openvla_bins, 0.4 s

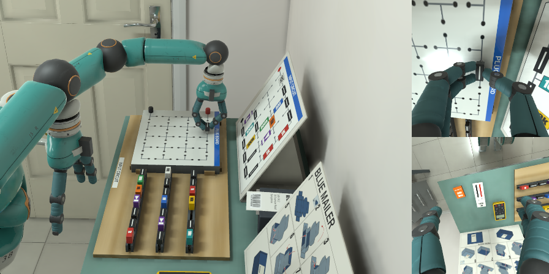R -239 112 1014, -2 85 52, 16 -51 84, 126, tips 0 -75 146, 12 74 147, -12 74 147. L 6 -39 1721, -10 86 51, 100 9 3, 7, tips 0 11 144, 12 -13 146, -12 -13 146. Base. Camera 931, 2 -85 -52

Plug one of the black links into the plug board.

128 128 128 128 128 128 255 128 128 128 128 128 128 128 128 128 128 142 137 128 128 128 0 128 128 128 128 128 128 128 128 128 128 128 128
